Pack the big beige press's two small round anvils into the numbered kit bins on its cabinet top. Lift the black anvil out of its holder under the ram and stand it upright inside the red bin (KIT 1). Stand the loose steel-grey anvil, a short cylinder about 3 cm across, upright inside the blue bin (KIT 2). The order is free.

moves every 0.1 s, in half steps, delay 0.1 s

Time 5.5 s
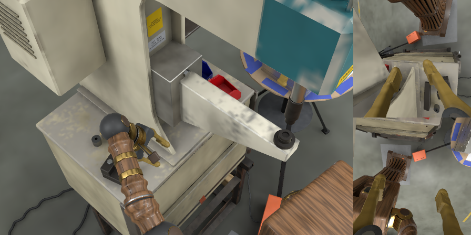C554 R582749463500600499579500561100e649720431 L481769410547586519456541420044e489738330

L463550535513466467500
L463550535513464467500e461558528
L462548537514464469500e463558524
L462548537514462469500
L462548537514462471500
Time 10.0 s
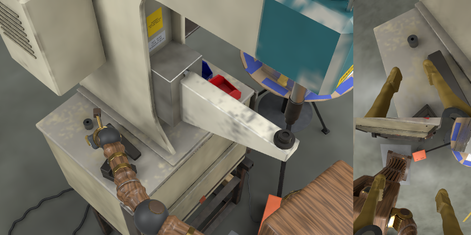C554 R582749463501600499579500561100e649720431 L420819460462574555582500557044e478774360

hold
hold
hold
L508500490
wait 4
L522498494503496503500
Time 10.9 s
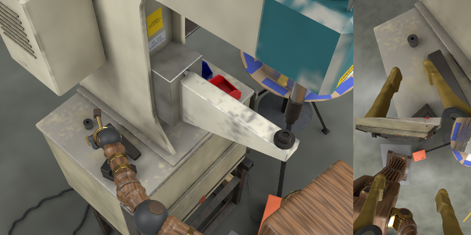C554 R582749463501600499579500561100e649720431 L420819460462574555582500557044e478773360

L538496491505490504500
L556494490508486507500
L567494488508484507500
L572498486508484507500
L575502484510484508500e524452510
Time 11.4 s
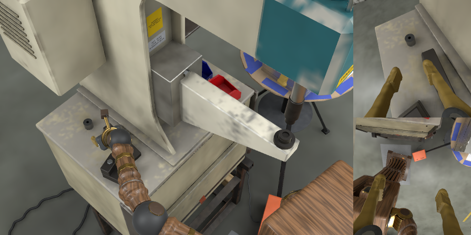C554 R582749463501600499579500561100e649720431 L428818459455571555578500563044e479765355

L578506481510484508500e526454510
L584510477510484508500
L586518474510484508500
L581532474510486508500
L561552481508490507500
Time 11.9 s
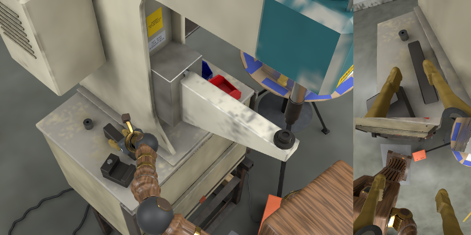C554 R582749463501600499579500561100e649720431 L444819455445564554571500571044e483755354

L536568491505492504500
L514574497502496501500
L502570501
L498556499
L499542497
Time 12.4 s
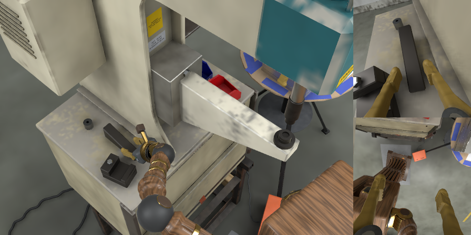C554 R582749464501600499579500561100e649720431 L449831454442561554568500574044e482760357

L501526498
hold
hold
hold
L502502494
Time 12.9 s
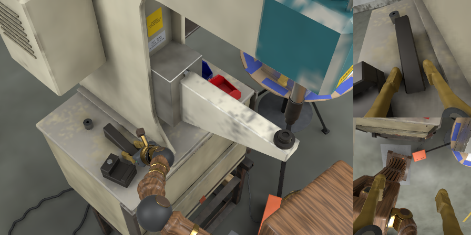C554 R582749463501600499579500561100e649720431 L449836455442561554568500574044e481763359

hold
L502502494500500500460
L501502496500500500460
L501502496500500500460
L501502496500500500464
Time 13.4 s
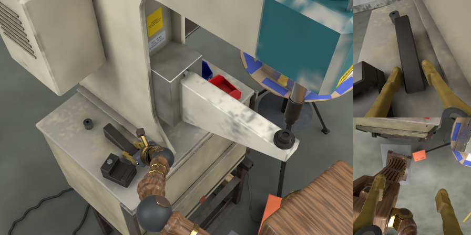C554 R582749463501600499579500561100e649720431 L449836455442561554568500573035e481763358

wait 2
L501502498
L498502499
L497502503
L494502504
L493502506
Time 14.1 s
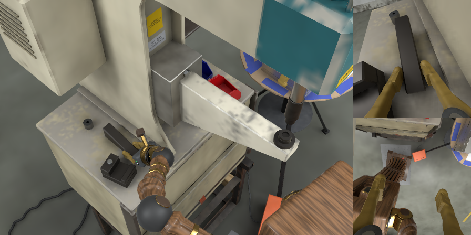C554 R582749463500600499579500561100e649720431 L449836455442561554568500573035e481764359

L493502508
L491502505
L491502505
L494502504
L495502502
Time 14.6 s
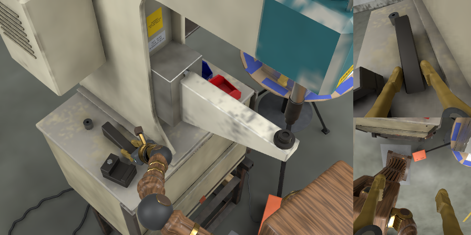C554 R582749463501600499579500561100e649720431 L447836457442561554568500573035e482764360

hold
hold
hold
L494502510
L487502523
L475502537
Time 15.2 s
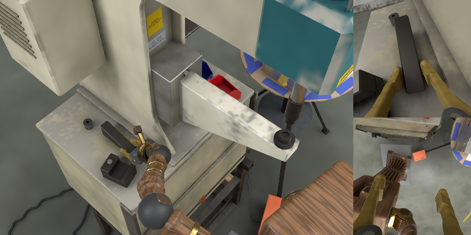C554 R582749463500600499579500561100e649720431 L446836458442562554568500573035e482765362

L466502549499500502500
L458500552
L457500550
L457498543
L456496541
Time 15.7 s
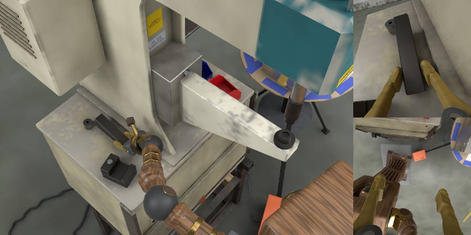C554 R582749463501600499579500561100e649720431 L439837468443563552568500574036e486771370

L457494537
L461494534
L469492529
L477492519
L485492511
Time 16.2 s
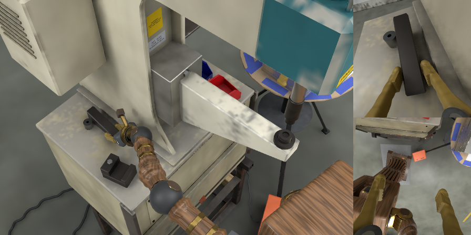C554 R582749464501600499579500561100e649720431 L430837476443563552568500574036e488778377

L490492505
L497492497503496503500
L504494491501494503500
L510494487501490503500
L514494482501490503500
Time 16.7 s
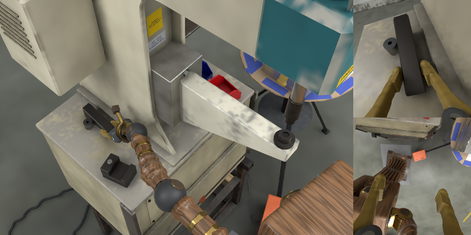C554 R582749464501600499579500561100e649720431 L427837479442563552567500575035e491784381

L517494479501488503500
L520494478501488503500
L520494478502488501500
L520494478502488501500
L518494475502488501500
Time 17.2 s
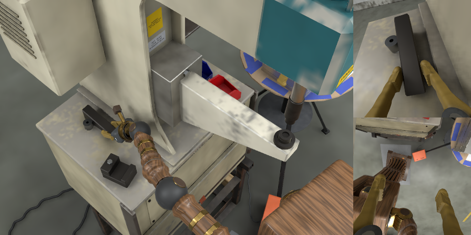C554 R582749464501600499579500561100e649720431 L428837478438562548562501579035e492782381

L515494472501488503500
L512494468501488503500
L509494465501486503500
L508494462501486503500
L507496460502486501500
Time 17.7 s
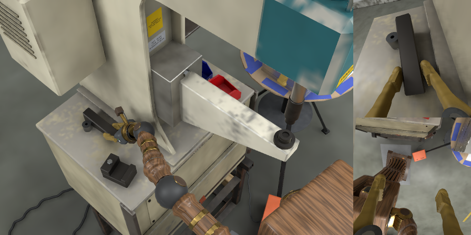C554 R582749464501600499579500561100e649720431 L429837475435562544557501582035e491779380

L506496462504486501500
L506496462501486503500
L508496464501486503500
L508496469500488500500
L508498475500490500500
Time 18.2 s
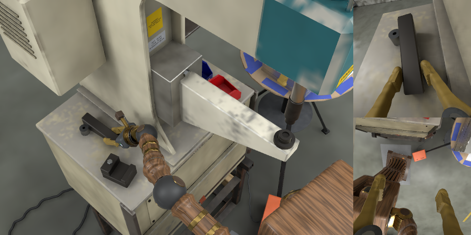C554 R582749464501600499579500561100e649720431 L430836470432561539550500587036e490775378

hold
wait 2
L506498491
hold
L502496494
L496496499
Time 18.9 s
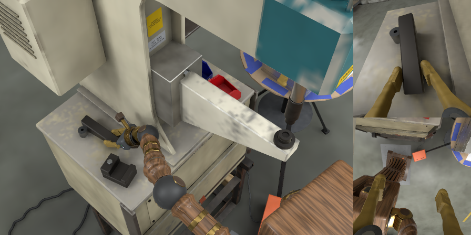C554 R582749463501600499579500561100e649720431 L430836468430562537547501588036e490774378

L490494505
L486494509502496501500
L487494510
L491494507
L494494504502498501500
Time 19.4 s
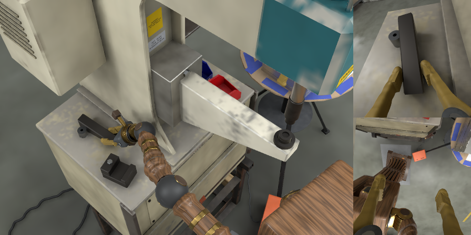C554 R582749464501600499579500561100e649720431 L426836471430562535545501589036e492779381

L497494501
L500494494502498501500
L506494485501496503500
L511494477501494503500
L512494470502492501500
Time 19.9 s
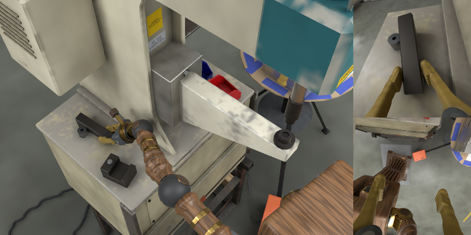C554 R582749464501600499579500561100e649720431 L425836472429562534544501590036e493781383

L514494465502490501500
L515494463502488501500
L515494461501486503500
L515496461501486503500
L515496463502486501500
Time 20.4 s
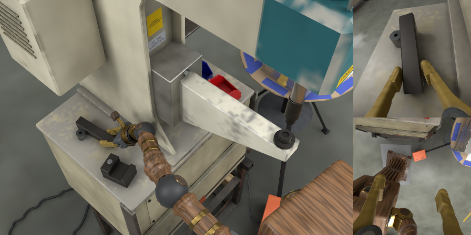C554 R582749464501600499579500561100e649720431 L426836467427562530539500592036e492777380

L514496465502488501500
L507496471500488500500
L499496480
L493496491500492500500
L487496499
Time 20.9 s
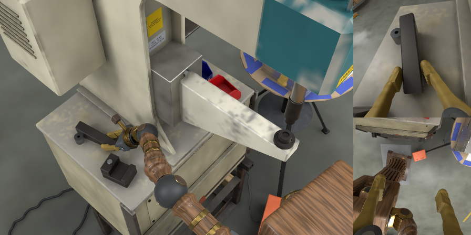C554 R582749463501600499579500561100e649720431 L426836464426562526534500594036e492776379

L486498503501494503500
L488498504
L491496501
L497496497502498501500
L499496491502498501500
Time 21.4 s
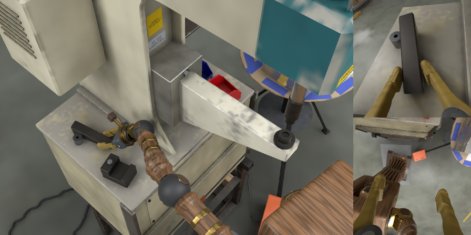C554 R582749463501600499579500561100e649720431 L423836466425562524531501595036e493780382

L505496483502494501500
L508496475502492501500
L511496468502488501500
L512496464502486501500
L513496462500486500500
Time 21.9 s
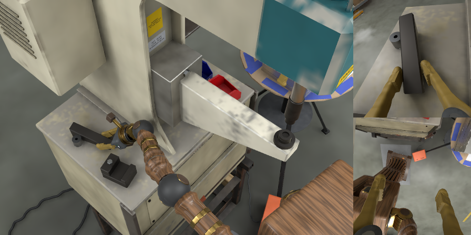C554 R582749464501600499579500561100e649720431 L422836464424562522527500596036e493780382

L512496464500488500500
L512496464499488502500
L510496469501490503500
hold
hold
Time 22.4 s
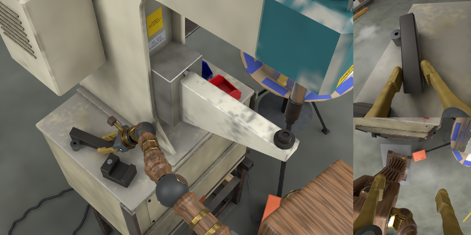C554 R582749463501600499579500561100e649720431 L424836460423562518522500598036e492777380

L505498487500494500500
hold
hold
hold
L503496493
L498496495
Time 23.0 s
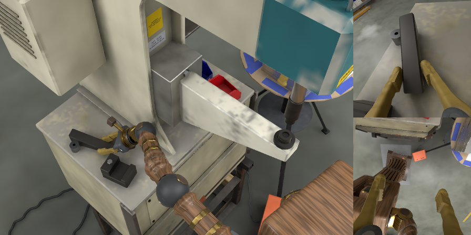C554 R582749463501600499579500561100e649720431 L424836459423562516520500598036e492777381

L495496496
L494496498501498503500
L497496497501498503500
L500496496
L504496491502498501500
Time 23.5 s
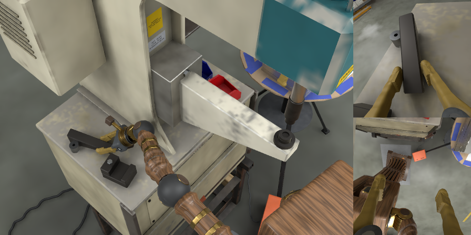C554 R582749463501600499579500561100e649720431 L422836460423562514519501598036e493780383

L506496485502496501500
L509496482
L510496480502494501500
L512496485502498501500
L516496493502504501500
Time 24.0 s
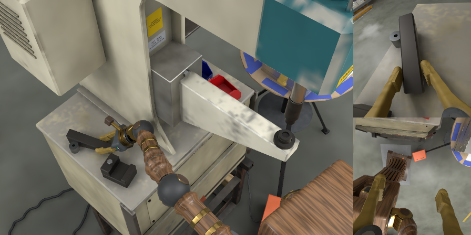C554 R582749464501600499579500561100e649720431 L421836460423562514518500598036e493780382

L518496503500512500500
L523496511500520500500
L528496517502524501500
L533496520502528501500
L535496514502526501500e503492499
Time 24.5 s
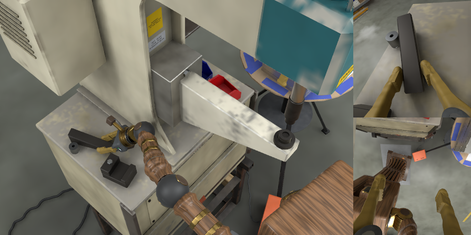C554 R582749463501600499579500561100e649720431 L424836462424562521527500596035e492777380

L537496510502526501500
L539496505502526501500
L540498501502526501500
L540498496500526500500
L542498493500524500500
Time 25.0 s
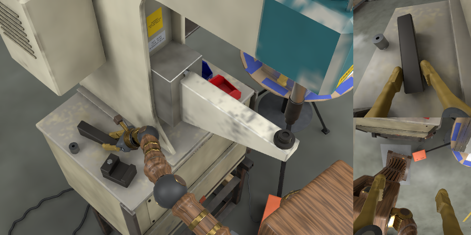C554 R582749463501600499579500561100e649720431 L430836464429561535544500590035e490770376

L540498490500524500500
L542498486500524500500
L541498484500524500500
L542498480501524498500
L546498475501524498500
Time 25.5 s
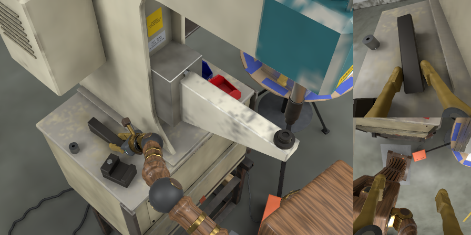C554 R582749463501600499579500561100e649720431 L436836463435561545557501582035e488766371

L549498468501522498500
L551498462500516500500
L548498461
L543498463500502500500
L531498469
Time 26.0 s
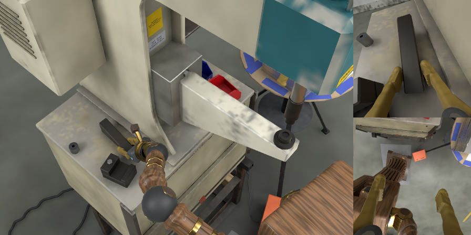C554 R582749463501600499579500561100e649720431 L445836458442561554568500574035e485761363

L521500478
hold
hold
hold
hold
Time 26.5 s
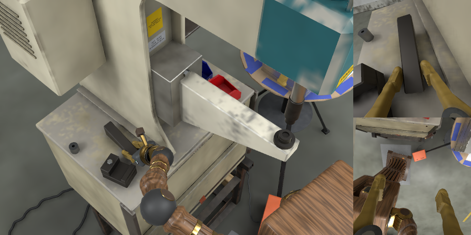C554 R582749463501600499579500561100e649720431 L448836455442561554568500574035e484760361

L506498491501498498513
hold
hold
L503506493498500499500
L501504496
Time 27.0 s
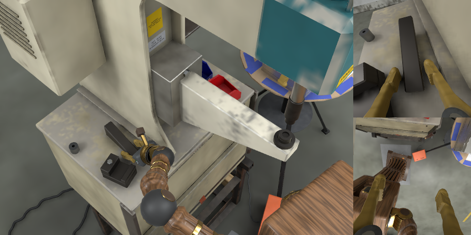C554 R582748463500600499579500561100e649720431 L449835455441561554567499574048e484760361

L501488496
L505464493
L504432491501500503500
L501410487503500503500
L485408488504500506500
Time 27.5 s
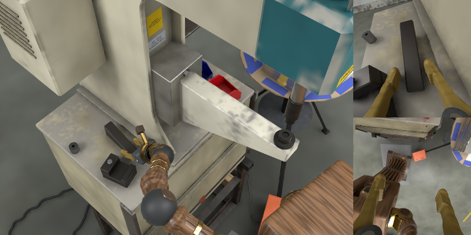C554 R582749463501600499579500561100e649720431 L449830455442561554568500574048e485757359

L467420487506502507500e510472485
L436442483507502509500
L409458479509504510500
L387474475509506510500
L378490471509506510500
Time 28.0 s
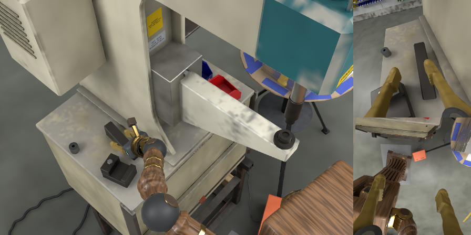C554 R582749463501600499579500561100e649720431 L438814453439555557569500573048e484752351

L376506477509506510500
L378518482508504507500
L388532490506504507500
L401538495505504504500
L425538499
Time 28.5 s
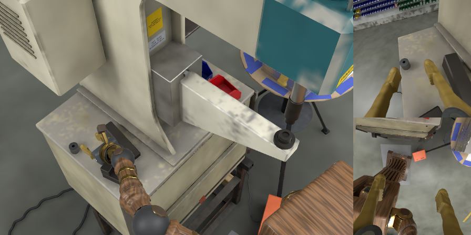C554 R582749463500600499579500561100e649720431 L415815450439549562571500570048e479760350

L448530501504504501500
L475520499
hold
hold
L515508489
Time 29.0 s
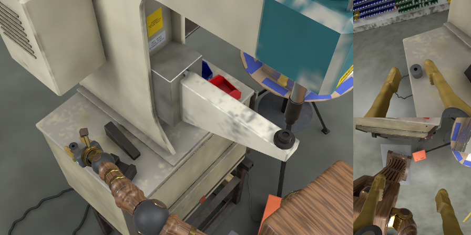C554 R582749463501600499579500561100e649720431 L402820452440548564573499568048e479767357

hold
hold
hold
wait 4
L509528499501500503500
L500544511500500504500
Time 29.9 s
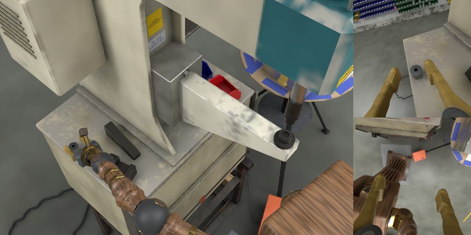C554 R582749463501600499579500561100e649720431 L402820452440547564573499568048e479767358

L496554520e509572559
L495552524503502503500e506584556
L498544516
L503536503
L507526494
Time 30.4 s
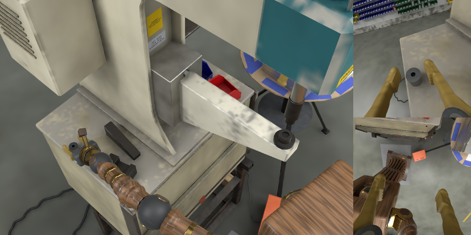C554 R582749464501600499579500561100e649720431 L398829459440546566574500568048e480780366

R504502495 L511520489
L513516490
L514512491
L516510491
L517504490
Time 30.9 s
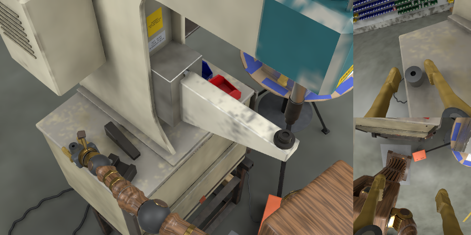C554 R582749463501600499579500561100e649720431 L396832459440546566574500568048e479786366

hold
hold
hold
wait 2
L520498488499500502460
L520498488499500502460
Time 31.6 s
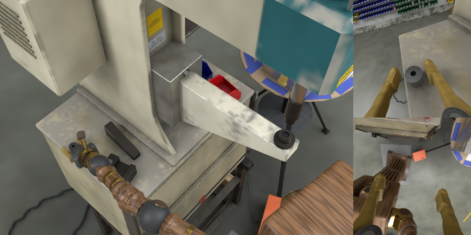C554 R582749463501600499579500561100e649720431 L396833459440546566574500568048e479787366

L520498488501500503460
L520498488502500501465
hold
hold
hold
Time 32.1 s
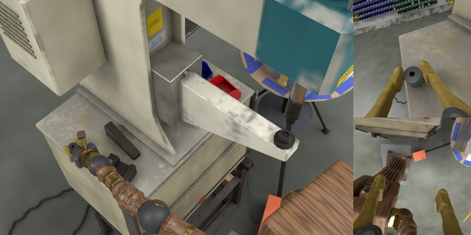C554 R582749463501600499579500561100e649720431 L396833459440545566574500567031e479787366

hold
L522494487
L525488486500498500500
L528482483498498499500
L531478480
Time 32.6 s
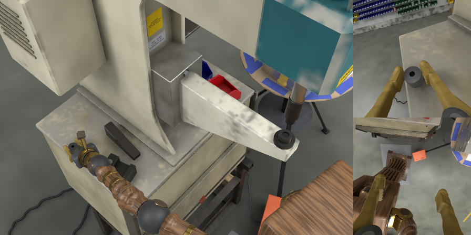C554 R582749463501600499579500561100e649720431 L396832459440546565573499568031e479784366

L530476478497496501500
L527482481
hold
hold
L520502487500500500500
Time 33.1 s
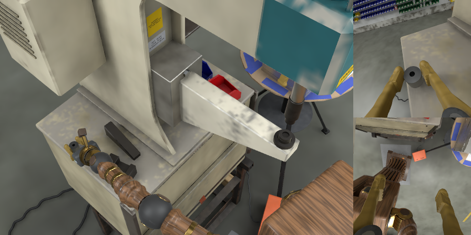C554 R582749463501600499579500561100e649720431 L398828458439547564572500569031e481778366

hold
hold
hold
hold
hold
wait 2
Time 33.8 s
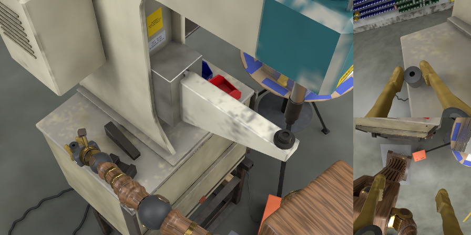C554 R582749463501600499579500561100e649720431 L398828457439547564573500569031e480778366

L522500487
hold
L522500487
hold
hold
hold
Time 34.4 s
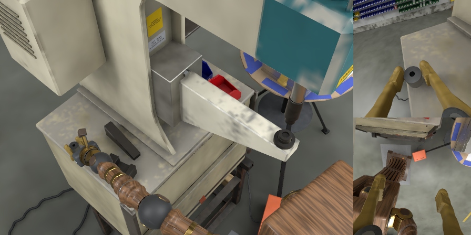C554 R582749463501600499579500561100e649720431 L398828457439547564573500569031e480778366

L527498485500500500500
L534492479498500499500
L548478472495502496500
L560462468493504495500
L571446468490506494500
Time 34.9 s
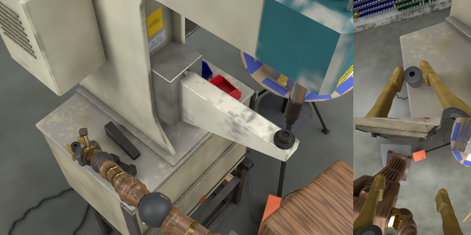C554 R582749464501600499579500561100e649720431 L401825455441550563573500568031e481771364

L579430473486510492500
L589414477480514490500
L597402482477518487500
L603392485474520485500
L604388487472522485500
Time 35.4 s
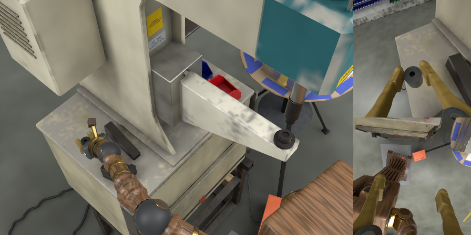C554 R582749463501600499579500561100e649720431 L416808452450561561579504562031e481757351

L604388487472524485500
L604390487472524485500
L605392485475524488500
L607394484478524489500
L612398482486524492500
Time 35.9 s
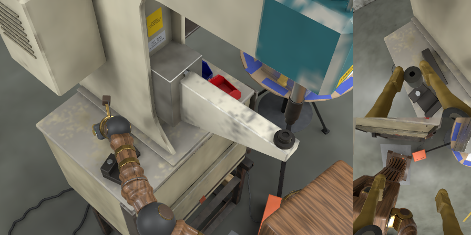C554 R582749463501600499579500561100e649720431 L436787450465576555588506548031e485748346

L618404480490524494500
L621410477498526495500
L624416474503526497500
L628426471512526496500
L633432469519526497500
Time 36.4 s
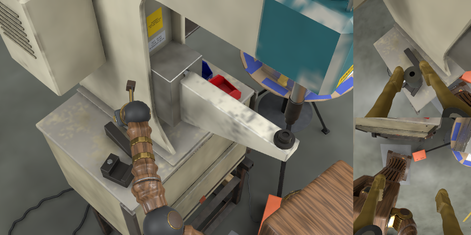C554 R582749463501600499579500561100e649720431 L456770446475578558594505534031e488741340

L635436467523526496500e511480446
L637438468527526498500
L637438468526524500500
L637438470525524501500
L638436473525522501500
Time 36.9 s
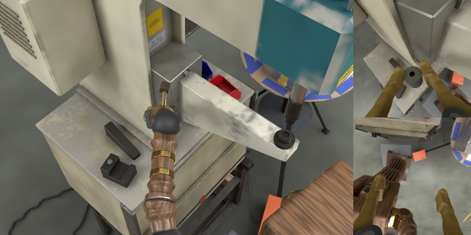C554 R582749463501600499579500561100e649720431 L485756440488566574599500517031e492735322

L637436474525522503500e511492478
L636436476526522504500e498502493
L635436478526520506500e493506506
L631438489524518505500e493504523
L622444501522516504500e503494536
